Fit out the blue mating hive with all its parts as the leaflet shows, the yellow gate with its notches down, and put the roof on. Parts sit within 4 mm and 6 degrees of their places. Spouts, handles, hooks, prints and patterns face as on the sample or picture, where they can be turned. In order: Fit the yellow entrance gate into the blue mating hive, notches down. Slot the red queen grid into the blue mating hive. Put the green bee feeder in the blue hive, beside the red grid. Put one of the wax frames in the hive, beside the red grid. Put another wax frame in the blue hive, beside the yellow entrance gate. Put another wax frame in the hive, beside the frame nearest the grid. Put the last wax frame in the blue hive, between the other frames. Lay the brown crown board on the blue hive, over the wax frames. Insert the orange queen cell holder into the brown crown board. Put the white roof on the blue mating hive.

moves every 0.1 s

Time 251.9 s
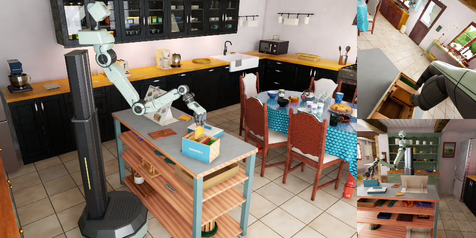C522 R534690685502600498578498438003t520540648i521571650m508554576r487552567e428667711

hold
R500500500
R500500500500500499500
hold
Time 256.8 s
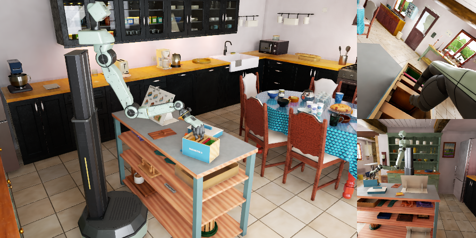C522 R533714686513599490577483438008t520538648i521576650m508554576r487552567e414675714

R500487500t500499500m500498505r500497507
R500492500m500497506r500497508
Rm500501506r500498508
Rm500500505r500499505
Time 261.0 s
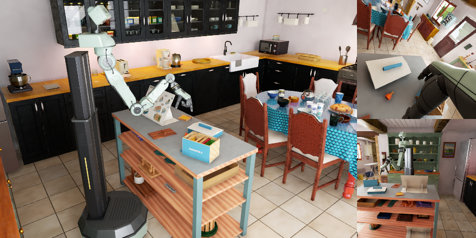C522 R508686751492600497596507474074t519492649i519620650m508552590r487549580e417678733

R500525500e498522499
R500524500e499521499
R500521500e500520500
R500520500e500520500
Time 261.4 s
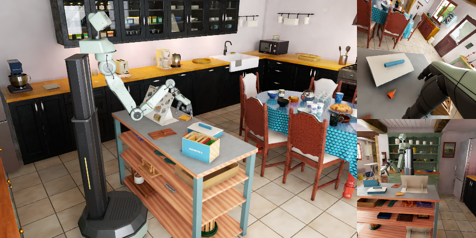C522 R508697751492600497596507474074t519492649i519620650m508552590r487549580e416688733

R500520500e500520500
R500519500e501520500
R500520500e501520500
R500521500e500520500
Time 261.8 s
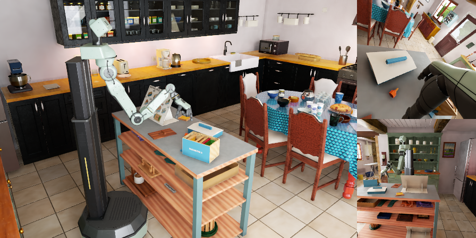C522 R508706751492600497596507474074t519492649i519620650m508552590r487549580e416697733

R500520500e500520500
R500519500e501520500
R500520500e500520500
R500521500e500520499
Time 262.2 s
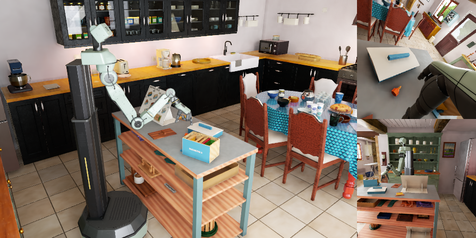C522 R508715751492600497596507474074t519492649i519620650m508552590r487549580e416706733

R499520500e500520500
R499519499e501520500
R500520500e501520500
R500520500e501520500
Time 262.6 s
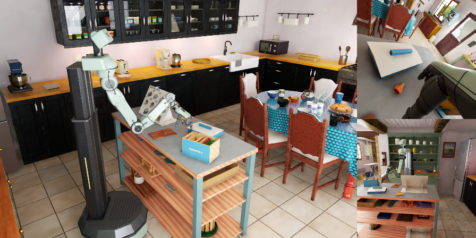C522 R507724751492600497596507474074t519492649i519620650m508552590r487549580e416715733

R500520500e501520500
R500520500e501520500
R500519500e501520500
R500515500e503519501
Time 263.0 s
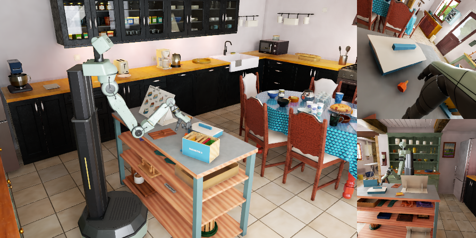C522 R507733751492600497596507474074t519493649i519620650m508552590r487549580e416724733

R500510500e504514501
R500505500
hold
hold
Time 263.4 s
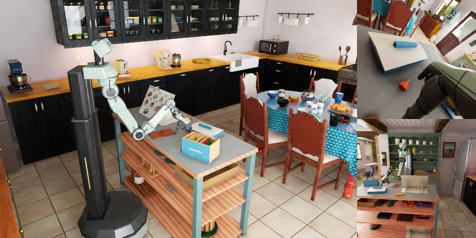C522 R508736751492600497596507474074t519493649i519620650m508552590r487549580e417728733

hold
hold
R500495502501499501500
R501488506502497501500
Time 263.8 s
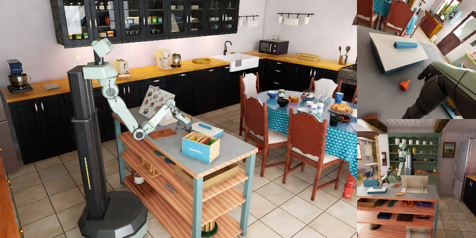C522 R508734752491600498597508475074t519492649i519620650m508552590r487549580e418728733

R503482518503492501500
R504481530505486502500
R506483541508481503500
R506487547509478503500
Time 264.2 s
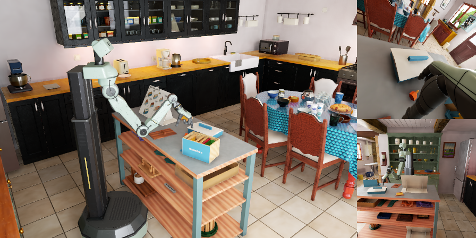C522 R509727767488599505599512499074t519492649i519620650m508552590r487549580e425723737

R505491550509477503500
R505494552510476502500
R505497554510475502500
R505500555510476502500
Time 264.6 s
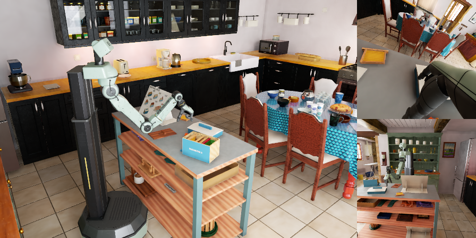C522 R511724791480597511592514537074t519492649i519620650m508552590r487549580e432718741

R505502552511479502500
R505503548511482503500
R505502547512485503500
R505502548512488503500
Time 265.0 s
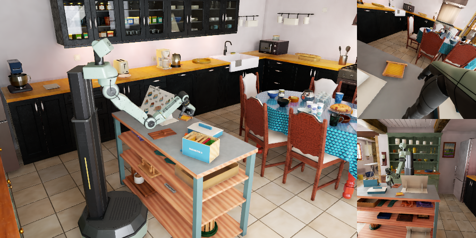C522 R513725813471594520578510562074t519492649i519620650m508552590r487549580e439711747

R505504550512490502500
R506505551512490502500
R505507552509490500500
R503509551506490498500
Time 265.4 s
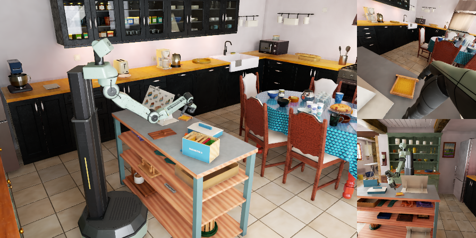C522 R514727836465590527566503575074t519492649i519620650m508552590r487549580e444702754

R501512545504491497500
R501513537502492497500
R499514526501494497500
R499514516500497498500
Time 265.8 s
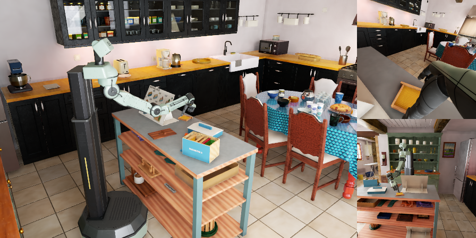C522 R514733850465590525556499583074t519492649i519620650m508552590r487549580e448692763

R499512508
R499507503500500499500
R499504501
R500502500
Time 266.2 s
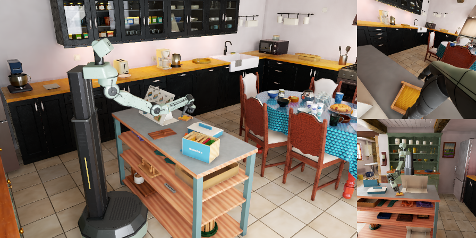C522 R514735852465591524556499583074t519492649i519620650m508552590r487549580e448691764

hold
hold
hold
R499506500
R498513500501500499500
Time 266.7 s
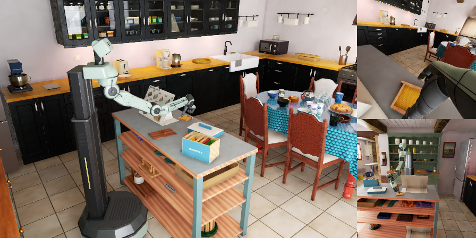C522 R514736852465591524556499583074t519492649i519620650m508552590r487549580e448691764

R497517501
R497516502
R498513502
R498511501
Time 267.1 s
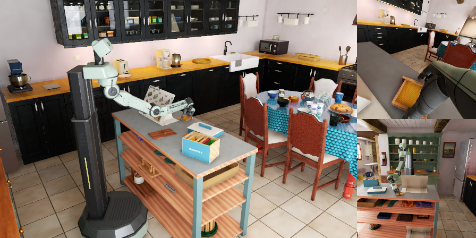C522 R513743852466591525556498583074t519492649i519620650m508552590r487549580e447693764

hold
hold
hold
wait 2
Ri500499500
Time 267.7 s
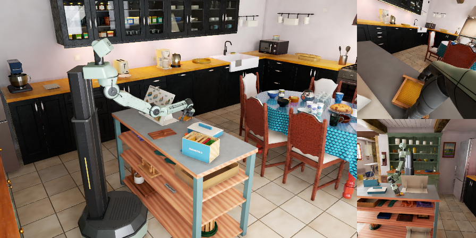C522 R512745853466591525556498583074t519493649i519620650m508552590r487549580e446693764

Rt500504500i500495500
hold
Ri500496500
Rt500503500i500496500
R500501500t500503500i500495500
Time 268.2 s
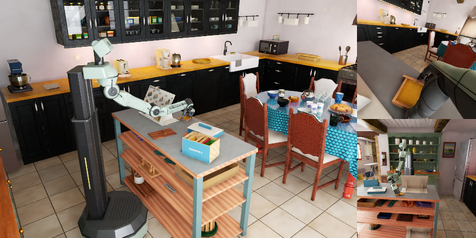C522 R512745853466591525556498583067t520496649i519613650m508552590r487549580e446693764

Rt500503500i500496500
Rt500504500i500496500
Ri500496500
Rt499504500i500496500
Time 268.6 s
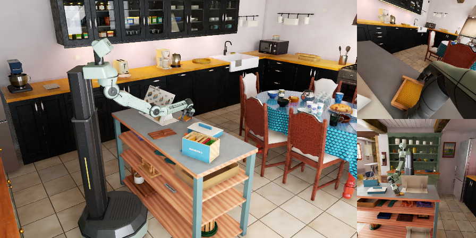C522 R512745852466591525556498583062t520498649i519608650m508552590r487549580e447693764

Rt499505500i500496500
Rt499503500i500498500
Rt500508501i501493500m500500497r500500498
Rt500513501i501488500m500499496r500500496
Rt500514501
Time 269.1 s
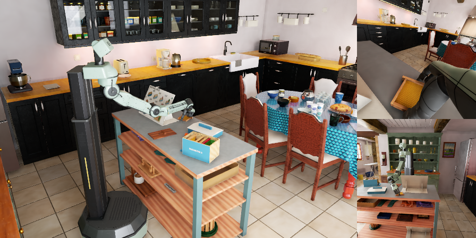C522 R512745852466591525556498583059t520499649i520605650m508552587r487549577e447693764

Rt500517501i501487500m500500496r500500497
Rm500500496r500500497
Rt500516501m500500496r500500497
Rm500500496r500500497
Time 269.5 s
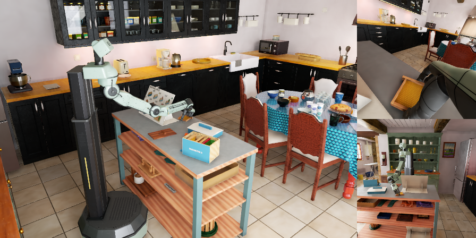C522 R512745852466591525556498583059t520500649i520605650m508552582r487549573e447693764

R500499500m500500496r500501497
R500494500
R502488499500502501500i501486500m500501497r500501497
R506482494501505506500
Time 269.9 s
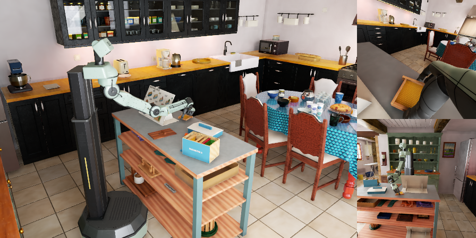C522 R513741852465590526558499581059t520500649i520605650m508552578r487550569e446693764

R510480489501508511500
R514483485500511514500m500502498r500501498
R516488483500513515500
R515491481499515515500
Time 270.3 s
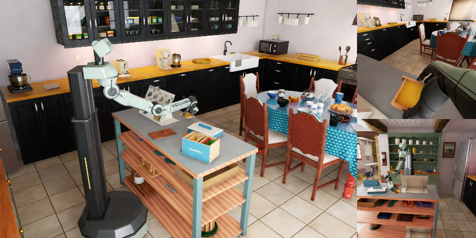C522 R519734846452581534571513570060t520500649i520605650m508554575r487551567e452689761

R514492479497516514500
R511492478496517510500
R508493478495518507500
R505495479493518504500
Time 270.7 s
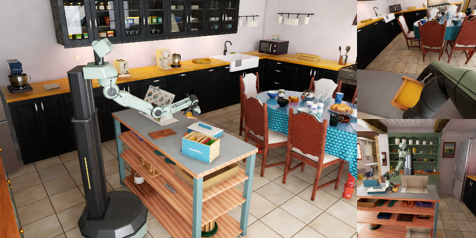C522 R523731836451576542584528547060t520500649i520605650m508555575r487551567e452692756

R503495480493517502500
R501495482493516500500
R501495483493517499500
R501494483493518498500
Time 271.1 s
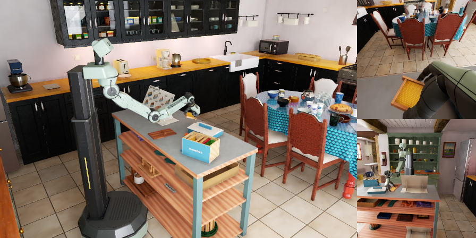C522 R525729828463581546593531519060t520500649i520605650m508555575r487551567e446700754

R500494484493519498500
R498495485494521497500
R498497486494521496500
R496501489494520495500
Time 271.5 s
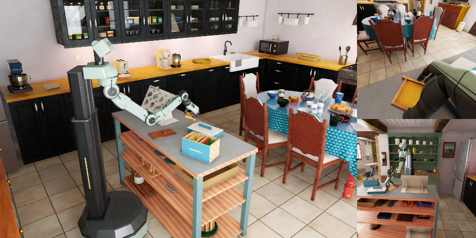C522 R525727821483586548595527486060t520500649i520605650m508555575r487551567e439707755

R495505491494519494500
R493510492493518492500
R492513493493518490500
R491517494494516489500
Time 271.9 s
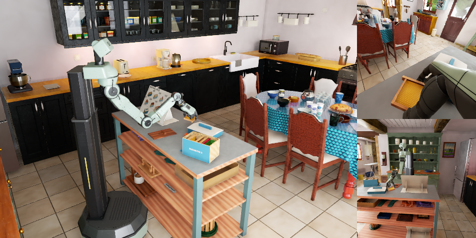C522 R524732817508591542590512457060t520500649i520605650m508555575r487551567e429714756

R492519495495513489500
R493520496496510491500
R495519498497507493500t502515501i500486500r500501500
R498515499
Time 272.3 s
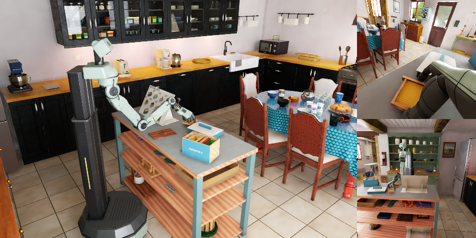C522 R522740815524591535584499445060t521500649i519605650m508555575r487552567e420720756

R499509500499501499500
hold
hold
hold
Rt499516500
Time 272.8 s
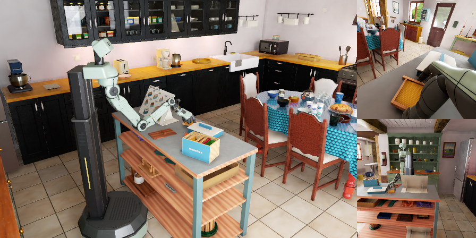C522 R522742815525591534583498445060t521500649i519605650m508555575r487552567e419720756

hold
hold
hold
R500504500
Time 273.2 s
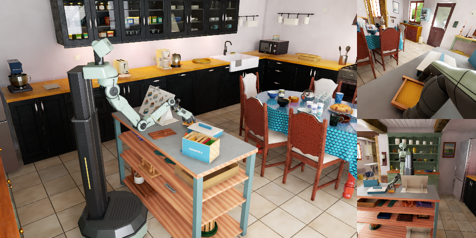C522 R522742815525591534583498445060t520501648i519605650m508555575r487552567e419720756

R499508500500499499500
R499508500
R500506500500499499500
hold
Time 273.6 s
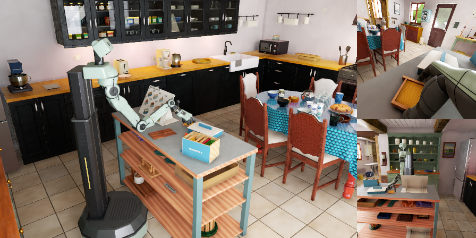C522 R522745815525590535584497446060t521501648i519605650m508555575r487552567e418721755

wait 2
Rt499511501i501489500
Rt500504500i501496500
Rt500499500i500501500
hold
Rt500499500
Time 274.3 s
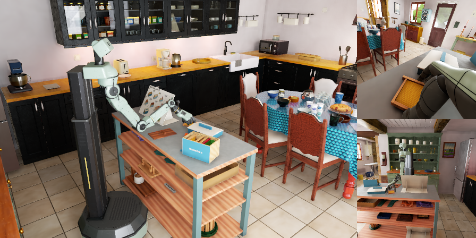C522 R522745815525590535584497446062t521499648i519607650m508555575r487552567e418722755

R499501500t500499500i500501500
Rt499497500i500503500
Rt498493500i500509500m500499504r500498504
Rt498491500i501509500m500499507r500497507
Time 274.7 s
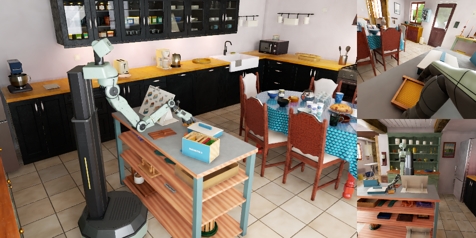C522 R522745815525590535584497446067t521496648i519612650m508554576r487551568e417722755

Rt498493499m500500507r500497508
R500500500t498496499i501501500m500500507r500499507
R498495497t498499500m500499506r500500505
R496489495t498501500m499499505r500500503
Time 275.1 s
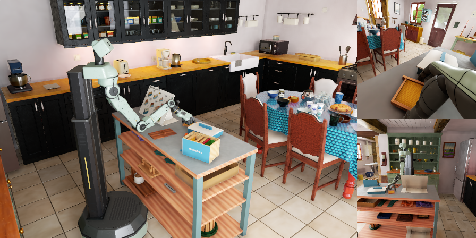C522 R521744815525590535584497446077t519489648i520617650m508553586r487549578e417722754

R495485493t500504501m499499503r500500502
R495485493t501505500m500500502
R497491495t501504500
hold
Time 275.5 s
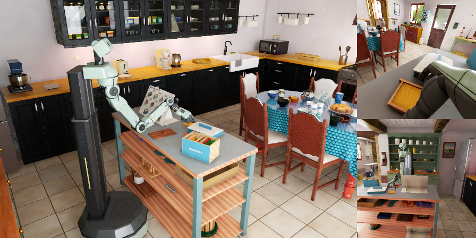C522 R519739812526590535584497446071t519494648i520617650m508553589r487549579e417723754

hold
hold
R497494498500498500500
R495488495500494501500t500496500i500504500
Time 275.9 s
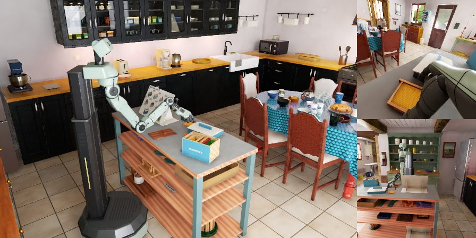C522 R518737812524590535585497448071t520495648i520617650m508553589r487549579e416723753

R494488496499487501500t500494500i500506500
R495490499500480502500
R496493501500475503500
R498496503500472502500
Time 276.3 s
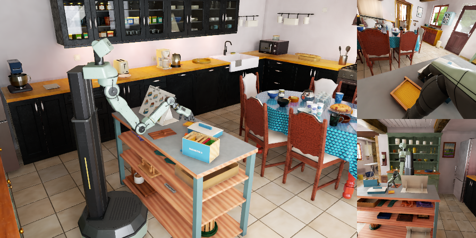C522 R516733812509591540598500478079t520489648i520622650m508553589r487549579e418724749

R500498504501471501500
R501499504501470501500
R504499503501470500500
R507499503501471500500
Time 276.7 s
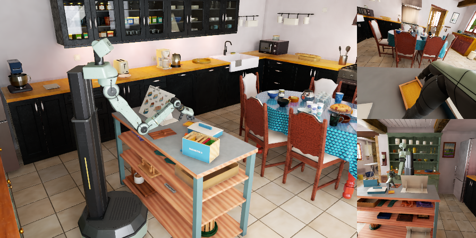C522 R516733813490591540597500523079t520489648i520621650m508553589r487549579e424722744

R510499503499471501500
R514497503498471501500
R517496502498472501500
R518496501498474501500
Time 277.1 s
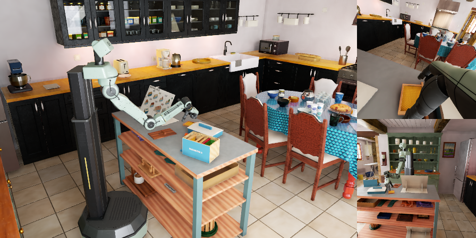C522 R521732814474592529578503562079t520489648i520621650m508553589r487549579e439712744

R517495500498477499500
R514496499498480497500
R510502499499485496500
R506509500499490496500
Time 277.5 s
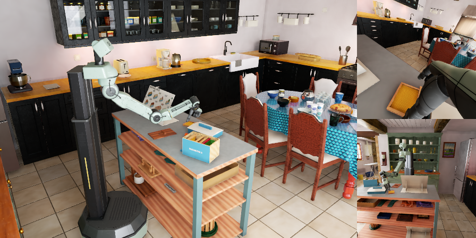C522 R527732813471594518558502582079t520489648i520621650m508553589r487549579e451699746

R502511501499495497500
R500508501
hold
R500501500
